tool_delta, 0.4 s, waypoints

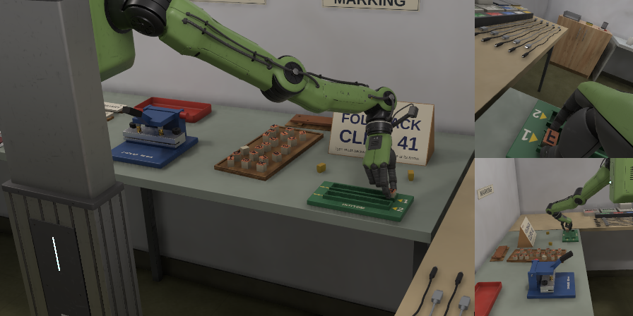R 323 774 1494, 23 96 -15, -48 -2 -88, 13, tips 16 28 124, 15 67 125, 7 44 64, -10 43 57. Base. Camera 813, -3 41 91, 100 6 0

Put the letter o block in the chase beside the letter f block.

R503499479497501497504t499497500i500502500m499500508r500498509 B500500500
